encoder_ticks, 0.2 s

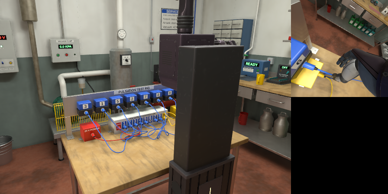R joints 91 72 -122 99 -114 67 -39, 430 -412 1005, 20 30 -93, -17 -93 -34, 28, tips 12 19 105, 18 59 105, 3 60 105, -10 60 102, -23 62 91. Torso joints 837. Base. Camera -650 575 1414, 83 -47 -28, -49 -87 0
3089,2871,661,3173,747,2809,1604,28,12,19,105,18,59,105,3,60,105,-10,60,102,-23,62,91,837,0,0,2048

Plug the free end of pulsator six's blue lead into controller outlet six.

3057,2879,665,3203,747,2878,1815,28,12,18,104,18,59,105,3,60,105,-11,60,102,-23,61,92,837,0,0,2048
